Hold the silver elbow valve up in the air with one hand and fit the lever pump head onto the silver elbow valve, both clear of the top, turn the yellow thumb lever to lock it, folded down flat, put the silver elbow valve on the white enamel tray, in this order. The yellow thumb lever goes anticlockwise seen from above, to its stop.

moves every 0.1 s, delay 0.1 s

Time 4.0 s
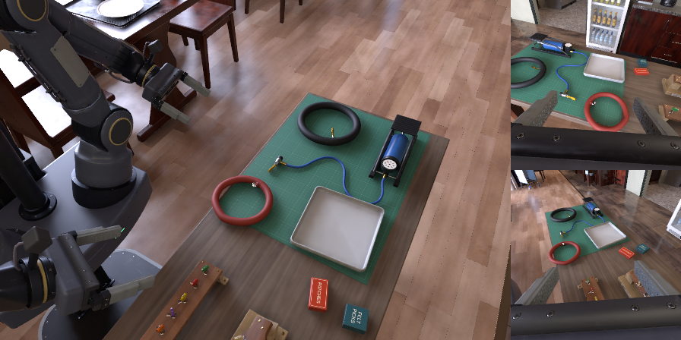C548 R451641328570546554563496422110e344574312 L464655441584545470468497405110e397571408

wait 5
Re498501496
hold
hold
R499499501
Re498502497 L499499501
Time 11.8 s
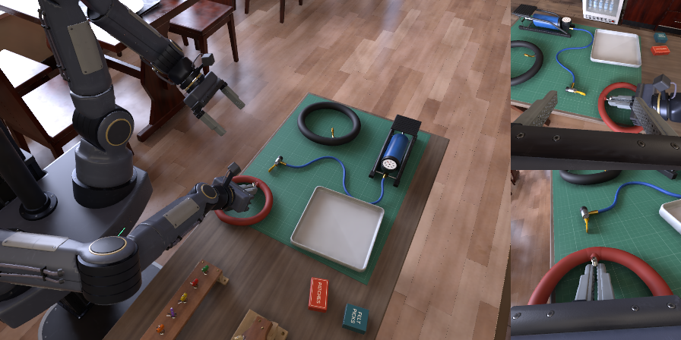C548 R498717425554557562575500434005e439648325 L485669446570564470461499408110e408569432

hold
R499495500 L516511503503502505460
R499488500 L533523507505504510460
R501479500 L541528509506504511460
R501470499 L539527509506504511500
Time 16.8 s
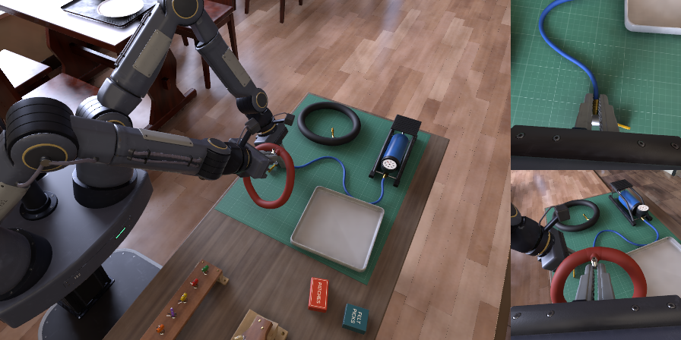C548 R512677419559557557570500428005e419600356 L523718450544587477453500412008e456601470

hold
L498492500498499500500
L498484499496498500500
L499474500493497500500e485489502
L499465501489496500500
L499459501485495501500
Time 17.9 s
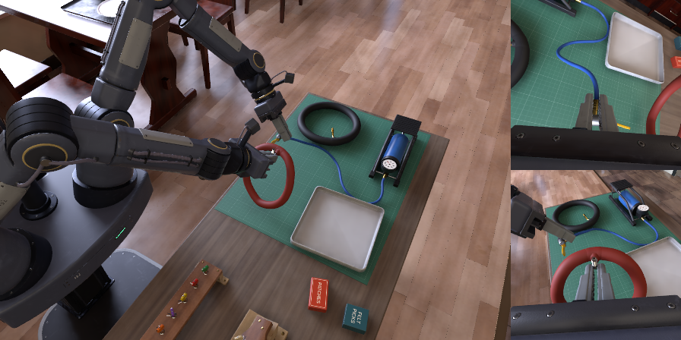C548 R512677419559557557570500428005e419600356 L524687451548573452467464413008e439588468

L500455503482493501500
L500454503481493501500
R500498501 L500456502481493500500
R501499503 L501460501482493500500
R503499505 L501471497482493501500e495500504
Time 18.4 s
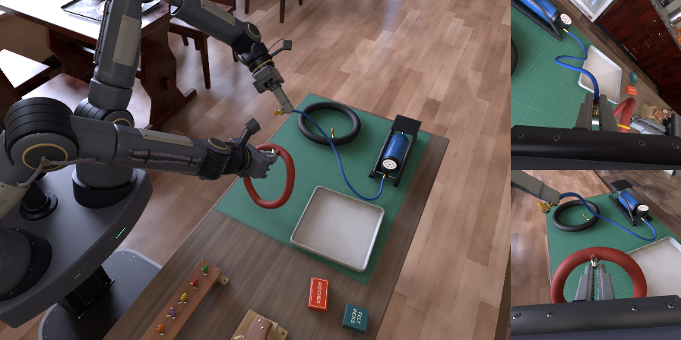C548 R512677419559557557570500429005e419600357 L524664452555555437478437426008e434584465

R506499507 L502482494482493501500
R507498509 L502492490481493500500
R506499510 L503498487481493500500
R506498508 L503500486482493501500
R506499509 L503500486482493501500
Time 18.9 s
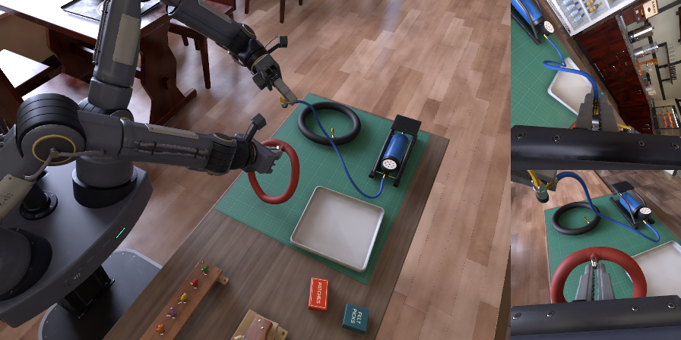C548 R516677423559557557570500428005e419603363 L526658448563533430487415449008e434587469

R507499509 L502500487482493501500
R506499509 L502501488482493500500
R506499509 L502501488482493500500
R506499509 L503500488483493501500
R506499509 L504501487483493501500
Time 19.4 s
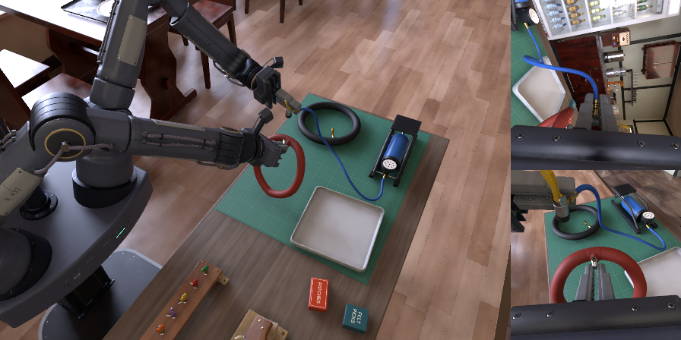C548 R520677428559558557570500428005e420608370 L529658441572510431493403479008e437592475

R505498508 L504502487484494500500
R504498506 L503502489487495500500
R502499504 L502501492492497500500
L500500495496499500500
R499499500
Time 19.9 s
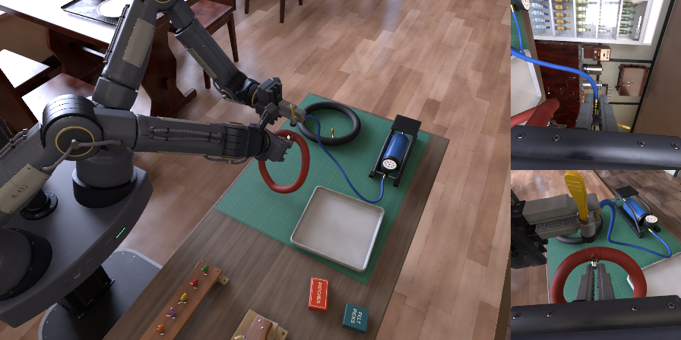C548 R523677432559557557570500428005e421611373 L531660436578496437495400501008e441598479

hold
hold
L498500498
L497502497
L495504496
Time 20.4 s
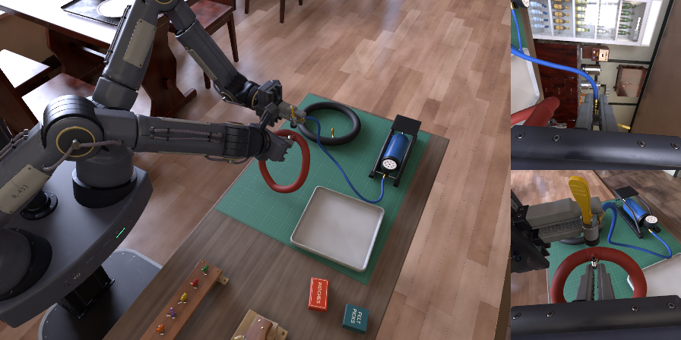C548 R523677432559557557570500428005e421612373 L531660435578496437495400501008e441598480

L493505495
L494506495
L496506497
L497504498
L498502499
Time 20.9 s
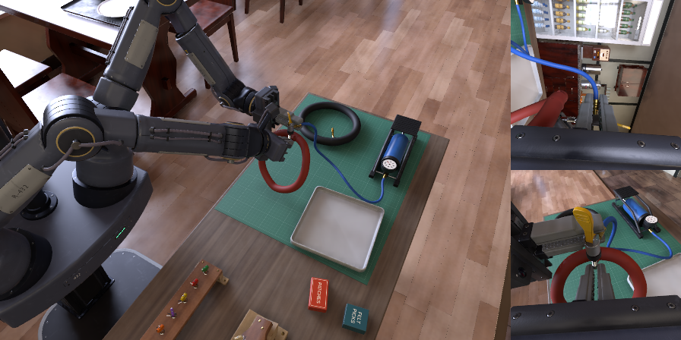C548 R523677432559557557570500428005e421612373 L529664434578495437495400501008e442600481

hold
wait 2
L498500500
L498502500
L499504500
L499505499
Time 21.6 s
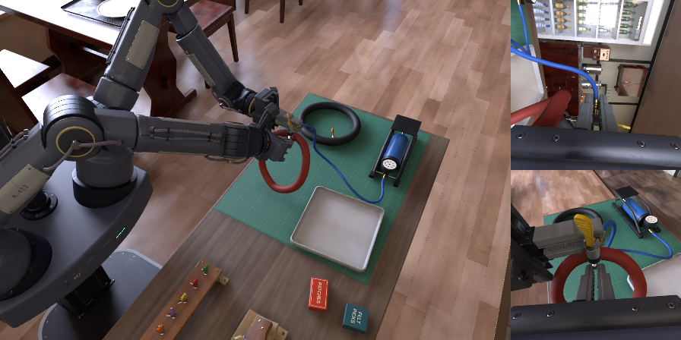C548 R523677432559557557570500428005e421612373 L529665434578496437495400501008e443602482

L499505499
L499505500
L499505500
L499505500
hold
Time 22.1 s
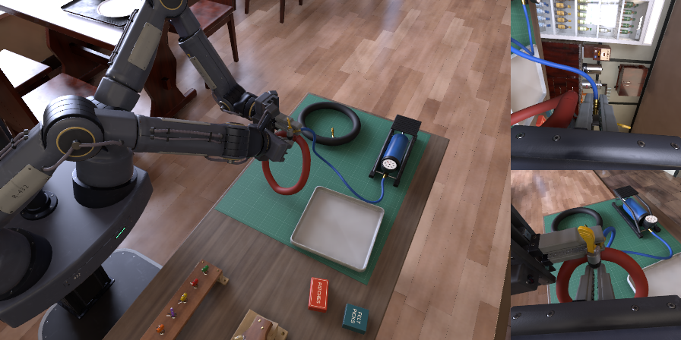C548 R523678432559558557570500428005e421612373 L529668434577495437495400502008e444604483

R498498500 L499498500500500500500
L499498500501500500500
R498499499
hold
hold
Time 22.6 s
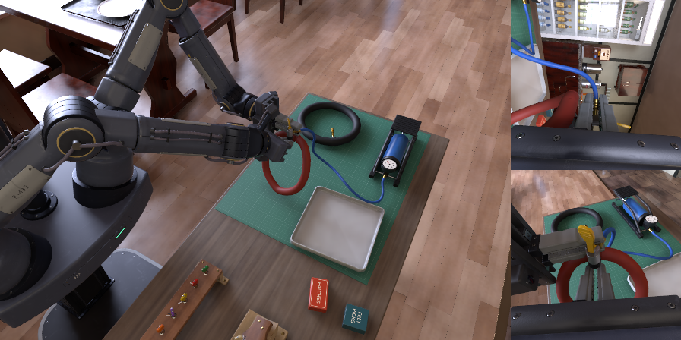C548 R523678432559557557570500428005e421612373 L529668434577495437496400502008e444604483

hold
L499498500
L499497500
hold
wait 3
L499499500500499499510
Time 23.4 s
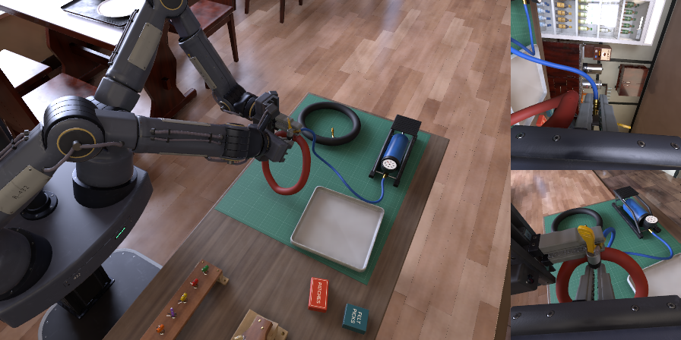C548 R523677432559557557570500428005e421612373 L529668434577496437496400501008e444604483

hold
hold
hold
L498498499501501500500
L498498501501503500500
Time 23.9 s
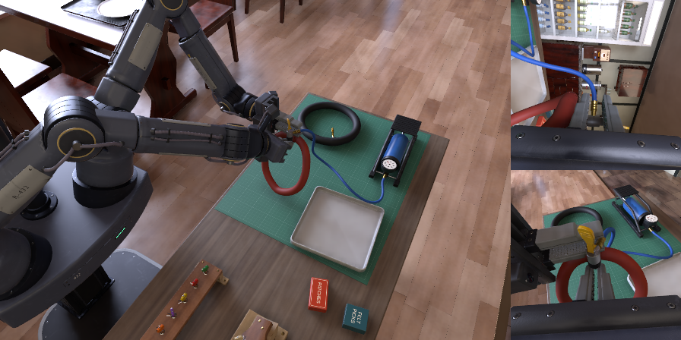C548 R523678432559557557570500428005e421612373 L529668434577496437495400501018e444604483

L497499503501506500500
L496500506501510501500
L496499508503513501512
L495497507504515500500
L495497505505515498524
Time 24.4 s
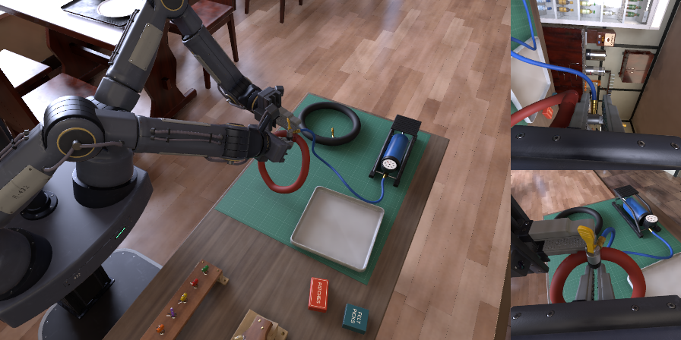C548 R523678432559557557570500428005e421612373 L528668437564499423496400498026e444604483

L495496502507512495500
L495496501509509492514
L494494498510509490500
L495494498511508489513
L496493497511508489500
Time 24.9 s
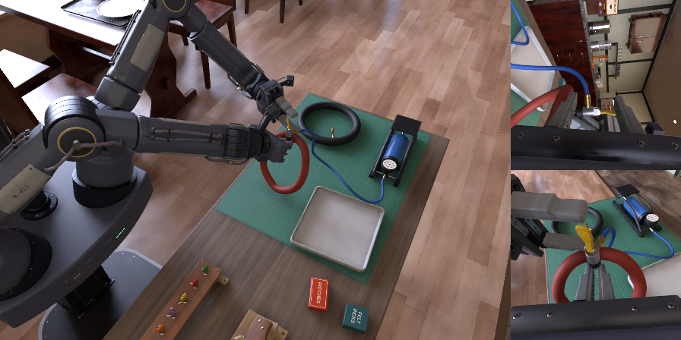C548 R522679432558558557570500428005e421612373 L526665436548504412481403485066e446603481

R499495499 L496494497511508489513
L496494496511508489500
L496495498510507489500
L497495498508506491500
L497495497505504494500
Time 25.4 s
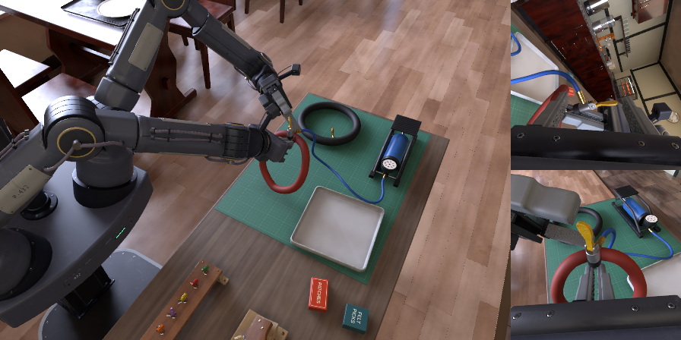C548 R523678432559557557570500428005e421612373 L524662435537512408462412473079e446601479

hold
hold
L499499499500500499500
hold
hold
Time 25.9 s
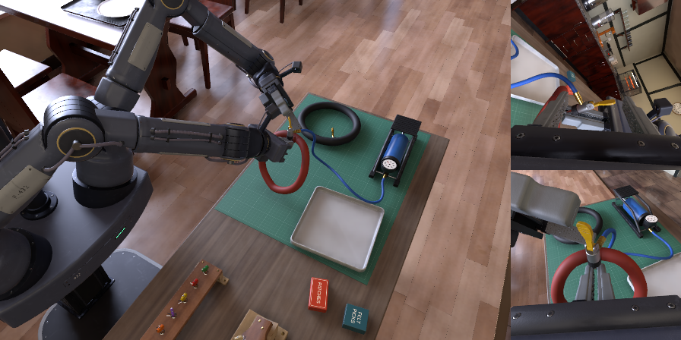C548 R523678432559557557570500428005e421612373 L524662434536513408458414472079e446601479

hold
L499499497501501500500
L499499494
L501500490502502500500
L501500488501502500494
L501500490
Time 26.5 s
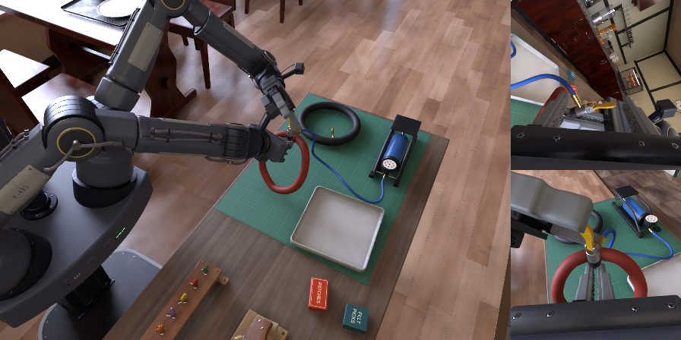C548 R523678432559557557570500428005e421612373 L525662431534515407458414471079e447601478

L501500492500500500488
L500500495
L500500497500501500485
L499499498499501502500
L500499499498500504495
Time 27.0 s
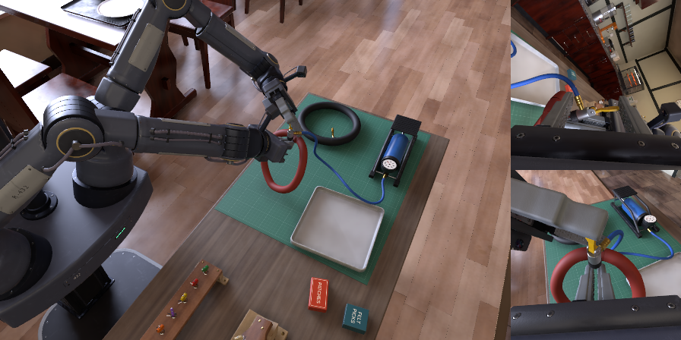C548 R523678431559557557569500428005e421612373 L526663430533516407459413471065e448601477

L501498499498500508500
L502498499497500511492
L503498500497499514500
L503499500497499515492
L503499500496499515500
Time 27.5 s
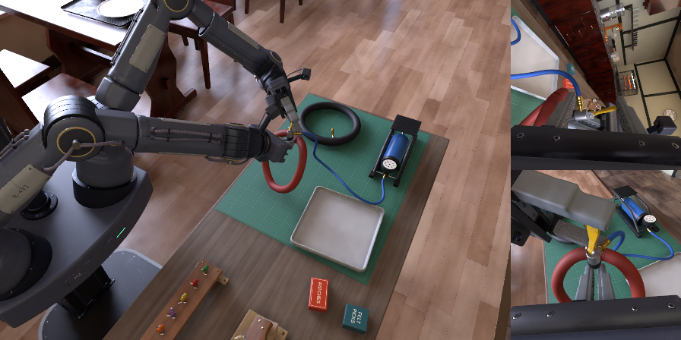C548 R523678432559557556569499428005e421612373 L527663430531519407480406474055e450601476

L503500500496499514493
L503500501497499513500
L502500500498500511494
L500500500499500507500
L499500499501500503493
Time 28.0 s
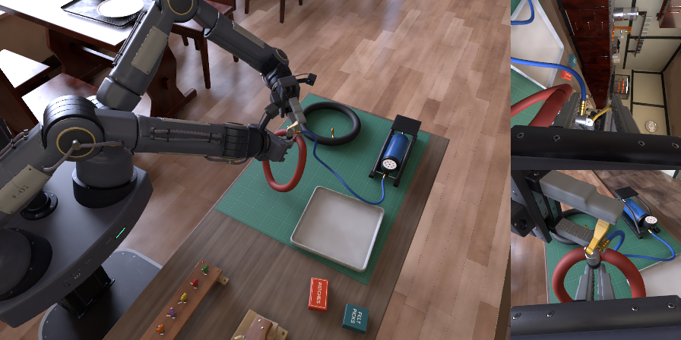C548 R523677432559557557570500428005e421612373 L529664430528522406502403478045e452602475

L499501500502500501500
L498501499503500500500
L498500500
hold
hold
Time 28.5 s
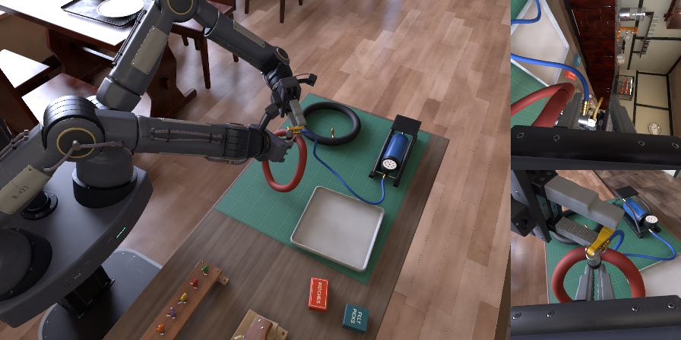C548 R523677432559557557570500429005e421612373 L529665430528526407503403474039e452601474

hold
L497498503500500500508
L496497507
R498499499 L495495514
R499498499 L493493520
R502494496 L491491525
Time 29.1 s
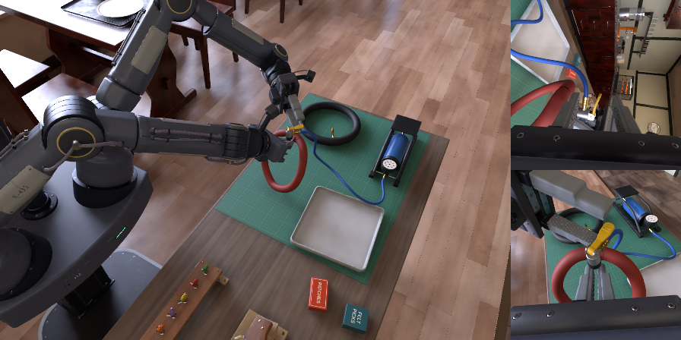C548 R523678432559557557570500428005e421612373 L527663436528526407503403474047e450600475

R505491491 L490490528
R511488482500502499500 L489489532
R518487474500503499500 L489488533
R524491466500505500500 L491490527
R529496461500506500500 L493493518
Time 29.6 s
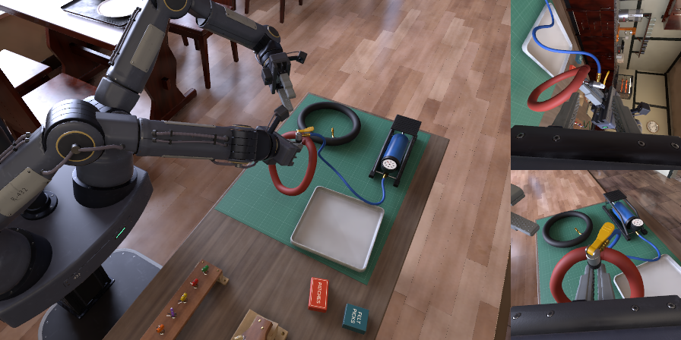C548 R531673421561557555567500426005e423613369 L523658452528526407503403474047e447600477

R532501457500507499500 L496496509
R530504458501507499500
R524513463500506500500
R517522472500504500500
R511531479500503499500
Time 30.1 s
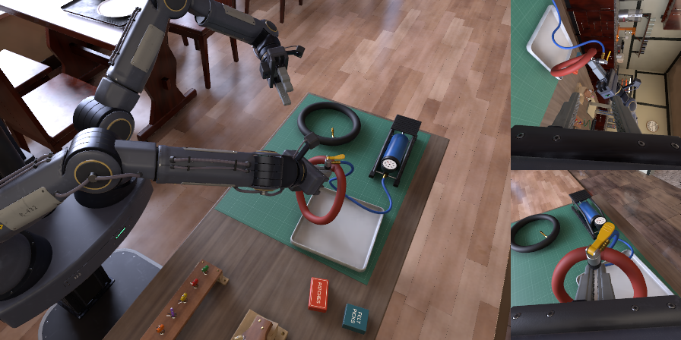C548 R546679402566558548559500419005e432624362 L522657454528526407503403474047e447600478

R507537482
R504539485
R504536486
R504533487
R503530488
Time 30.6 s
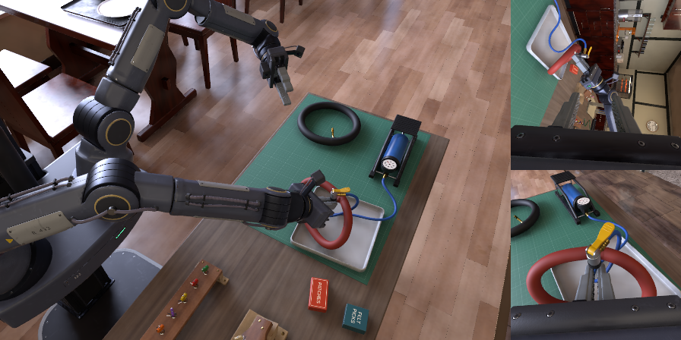C548 R550699394567557547557500418005e437637356 L522657454528526407503403474047e447600478

R502526490
R502525491
R501518493
R500512495
R499504497
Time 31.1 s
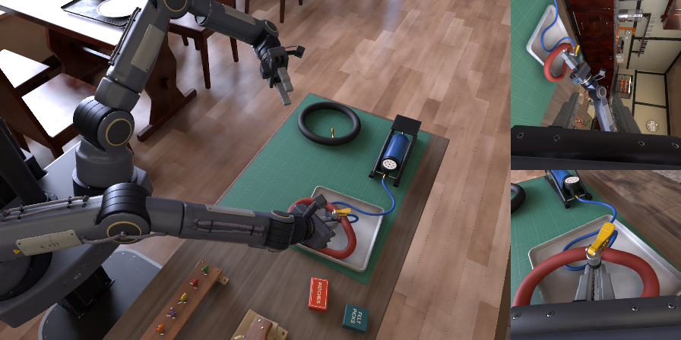C548 R551710390567557547558500418005e439648353 L522657454528526407503403474047e447600478

R498501498
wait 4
R498498500
R498497500
hold
hold
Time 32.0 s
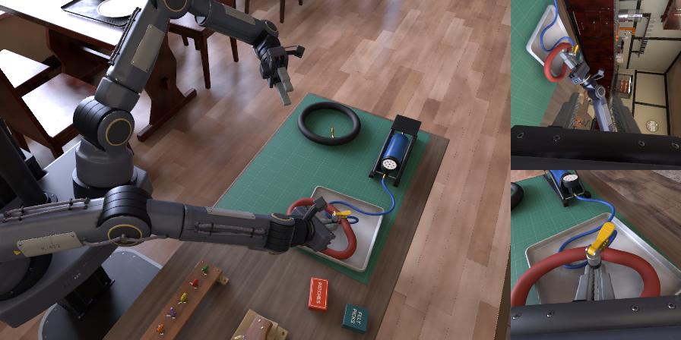C548 R551711389567557547557500418005e439648352 L522657454527526407503403474047e447600478

R498499499
hold
R498500498
R499501496
R500503493
R500504490
R500505489
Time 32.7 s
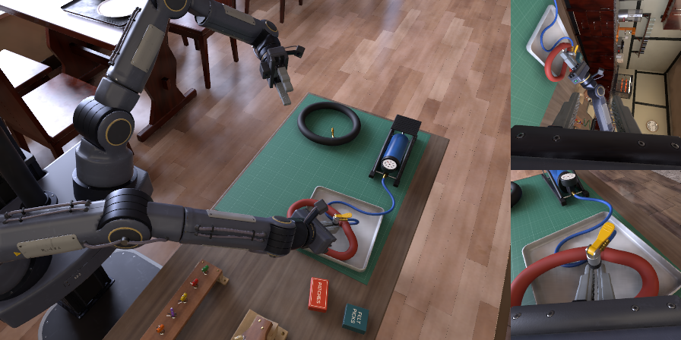C548 R552712387567557547558500418005e439650351 L522657454527526407503403474047e447600478

R500504492
R499502495
hold
hold
hold
R499500499
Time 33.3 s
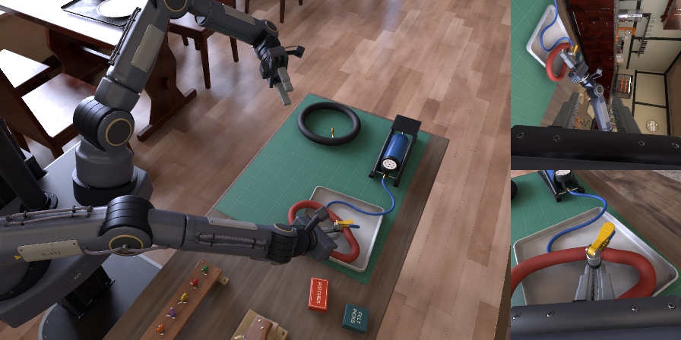C548 R552714385567557547558500418005e440652349 L522657454528526407503403474047e447600478

R499502499
R498503499
R498503499
R498503499
R498504499
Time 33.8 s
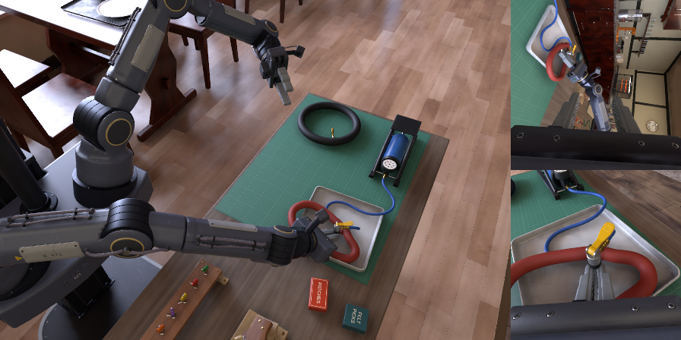C548 R553716384567557547558500418005e440655349 L522657454527526407503403474047e447600478

R498504500
R498499500
hold
hold
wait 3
R497499500500500500521
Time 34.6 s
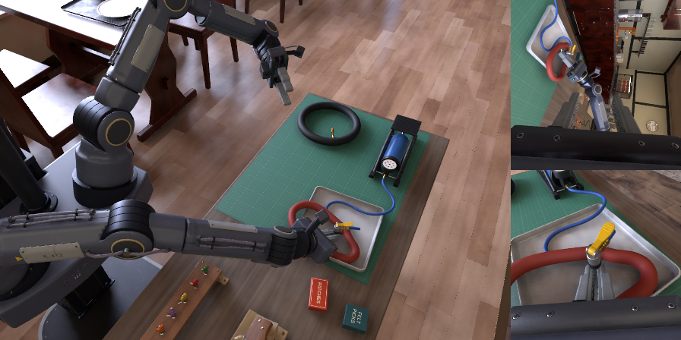C548 R553716384567557547558500418005e440655349 L522657454527526407503403474047e447600478

hold
hold
hold
R498499500
hold
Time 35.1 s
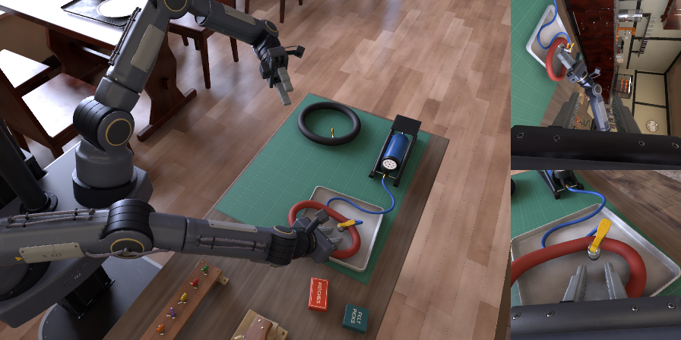C548 R552716385567557547558500418026e440655349 L522657454528526407503403474047e447600478

R498498498
R496496497
R494492496
R490487494
R487483492
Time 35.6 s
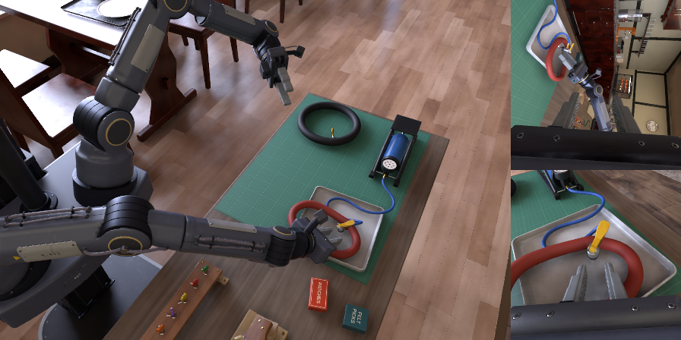C548 R551714383567557547557500418026e440648348 L522657454527526407503403474047e447600478

R485478491
R485474491
R484468491
R484464490
R485462490
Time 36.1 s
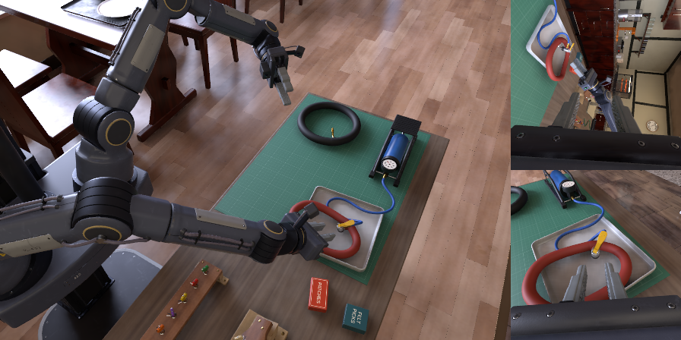C548 R543699378568557547557499418026e436626342 L522657454527526407503403474047e447600478

R487465491500500501500
R489474493
R492482496
R495491498
hold
